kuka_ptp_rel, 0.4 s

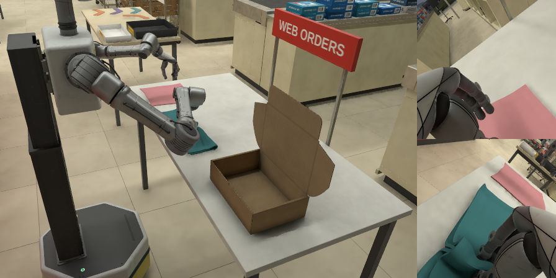R joints 44 33 -59 110 67 -63 -20, 521 13 820, 1 0 -100, -3 100 0, 7, tips 15 31 134, 25 53 135, 6 55 136, -11 52 132. L joints 16 63 -22 124 39 -75 48, 580 390 934, 0 0 -100, -100 -3 0, 34, tips 14 -25 134, 25 -76 136, 7 -76 135, -11 -76 132. Torso joints 741. Base. Camera -35 -1443 1696, 37 77 -52, 91 -41 3

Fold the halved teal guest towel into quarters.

R: PTP_REL {A1 1.22, A2 0.26, A3 0.69, A4 1.68, A5 0.54, A6 -1.32, A7 1.87}
R: GRIP(0.2)
R: SET_thumb({thumb_x 0.4, thumb_y 1.2, thumb_z -0.4})
R: SET_index({index_x -0.7, index_y -2.2, index_z -0.9})
R: SET_middle({middle_x 0.5, middle_y -1.0, middle_z -0.3})
L: PTP_REL {A1 -0.14, A2 0.07, A3 0.10, A4 0.16, A5 -0.02, A6 0.02, A7 0.05}
L: GRIP(34.2)
